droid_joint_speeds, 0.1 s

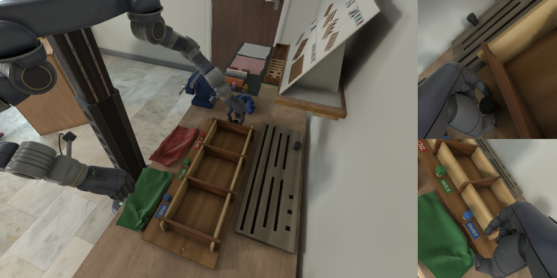R joints 88 78 -100 117 89 -49 -22, 393 -233 162, 4 4 -100, 67 74 5, 22, tips 15 21 124, 15 73 126, 6 43 74, -10 41 66, -22 39 59. L joints 93 54 -109 109 22 -60 50, 435 341 52, 1 0 -100, -95 -31 -1, 13, tips 13 -28 124, 18 -66 125, 7 -44 69, -9 -41 62, -22 -41 56. Torso joints 693. Base. Camera 774 -312 720, -41 54 -74, 79 62 1

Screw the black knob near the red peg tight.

[-0.01, 0.00, 0.00, -0.01, 0.00, 0.00, 0.00, 0.76, 0.000, 0.000, 0.000, 0.000, 0.000, 0.000, 0.000, 0.000, 0.000, 0.000, 0.000, 0.000, 0.000, 0.000, 0.000, -0.01, 0.00, 0.01, -0.01, 0.00, 0.00, 0.00, 1.00, -0.007, -0.020, 0.002, 0.022, 0.004, 0.000, 0.000, 0.000, 0.000, 0.000, 0.000, 0.000, 0.000, 0.000, 0.000, 0.000, 0.000, 0.000, 0.00]
